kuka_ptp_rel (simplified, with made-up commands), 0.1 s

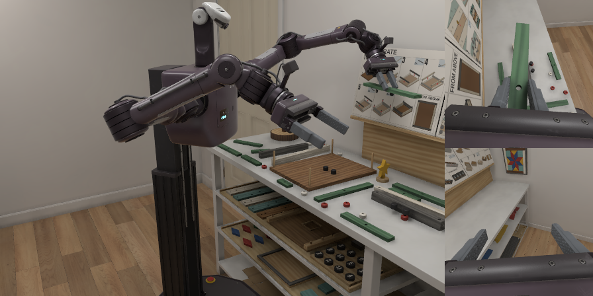R joints 128 87 -101 108 -57 -23 -66, 600 -468 421, 89 -19 -42, -21 -98 0, 110. L joints 133 53 -123 71 -53 44 -103, 656 302 398, 45 -54 -71, -76 -64 0, 29. Torso joints 731. Base. Camera 767 -1320 668, -42 85 -30, 90 43 -4

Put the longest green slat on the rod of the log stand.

R: PTP_REL {A1 0.09, A2 -0.04, A3 0.08, A4 0.22, A5 -0.23, A6 -0.12, A7 0.21}
L: PTP_REL {A1 0.09, A2 0.18, A3 -0.06, A4 0.04, A5 -0.05, A6 0.06, A7 -0.13}
L: GRIP(0.0)
SET_base({forward -8.0, left 7.4, turn_left 1.93})
